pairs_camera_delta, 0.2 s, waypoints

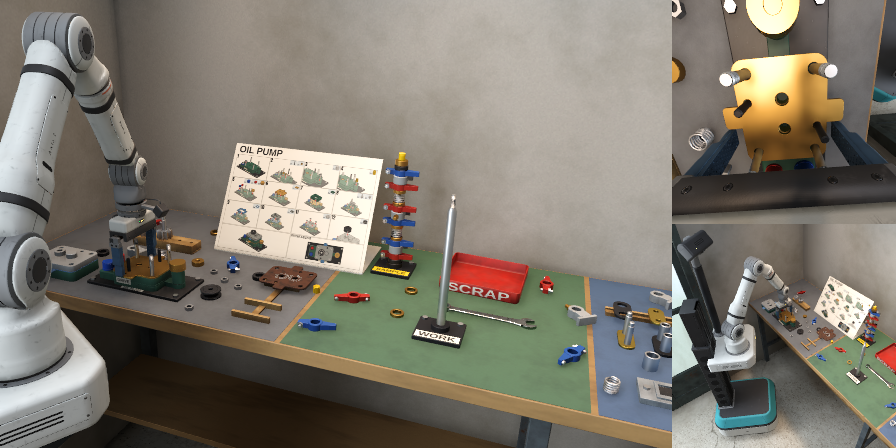R -476 89 1450, -3 93 35, -33 32 -89, 110. Base. Camera 1459, 3 -94 -35

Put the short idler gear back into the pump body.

position x=+0 y=-12 z=-5
